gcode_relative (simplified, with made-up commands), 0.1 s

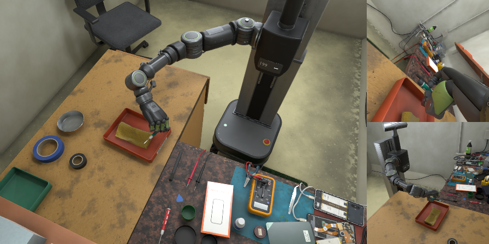R 616 -283 72, 35 11 -93, 20 96 19, 2, tips 19 37 96, 22 61 97, 7 50 64, -12 47 58, -26 45 53. Camera 1042 48 924, -49 -26 -83, -46 89 0

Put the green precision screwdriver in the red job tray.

G91 G1 X-0.3 Y-3.2 Z-10.2 A0.2 B0.0 C-0.2 S0.0
